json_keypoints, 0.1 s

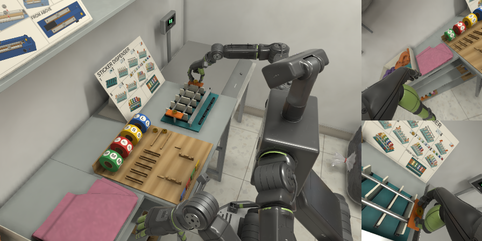R 476 -506 871, -1 0 -100, 98 -18 -1, 30, tips 15 25 124, 24 69 125, 6 70 125, -10 40 66, -22 40 59. L 310 438 1020, -1 0 -100, -100 0 1, 96, tips 15 12 123, 21 -106 124, 4 -106 125, -13 -107 122, -28 -104 102. Base. Camera 147 783 1792, 23 -70 -68, -95 -31 0
{"right": {"points": [477.1, -505.3, 990.8, 451.5, -501.2, 871.0, 500.7, -510.3, 870.6], "thumb": [14.9, 24.6, 124.0], "index": [24.0, 69.4, 125.3], "middle": [6.4, 69.8, 125.0], "ring": [-9.9, 40.1, 65.8], "little": [-21.8, 39.6, 59.3]}, "left": {"points": [311.0, 438.8, 1140.1, 251.9, 438.5, 1020.6, 367.8, 438.4, 1019.5], "thumb": [15.1, 12.0, 123.1], "index": [21.1, -105.7, 124.2], "middle": [4.0, -106.2, 125.3], "ring": [-12.6, -106.9, 121.5], "little": [-28.2, -104.4, 102.2]}, "base": [0.0, 0.0, 0.000]}

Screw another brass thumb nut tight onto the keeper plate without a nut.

{"right": {"points": [477.4, -508.4, 990.5, 452.1, -511.6, 870.6, 501.4, -504.9, 870.4], "thumb": [15.6, 24.5, 124.0], "index": [23.9, 69.9, 125.0], "middle": [6.5, 69.7, 124.9], "ring": [-9.9, 40.1, 65.7], "little": [-20.8, 38.7, 59.9]}, "left": {"points": [311.1, 438.7, 1140.0, 252.0, 438.5, 1020.6, 368.0, 438.4, 1019.5]}}
